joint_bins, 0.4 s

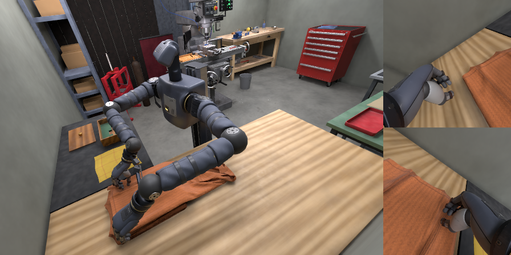R joints 88 -3 -103 84 49 -81 110, 543 128 858, 5 11 -99, 98 -21 3, 14, tips 15 33 124, 21 62 125, 4 62 125, -13 62 122, -28 64 109. L joints 108 69 -111 86 101 -47 4, 605 403 962, 0 -12 -99, -98 21 -3, 15, tips 15 -32 125, 21 -62 126, 4 -62 126, -12 -62 122, -27 -64 109. Torso joints 635. Base. Camera 584 796 1576, -49 -64 -59, -75 66 -10

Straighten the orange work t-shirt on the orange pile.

127 122 129 120 128 128 126 44 128 127 128 128 128 128 128 128 128 128 128 128 128 128 128 128 128 128 128 128 128 128 40 128 128 128 128 128 128 128 128 128 128 128 128 128 128 128 128 128 128 128
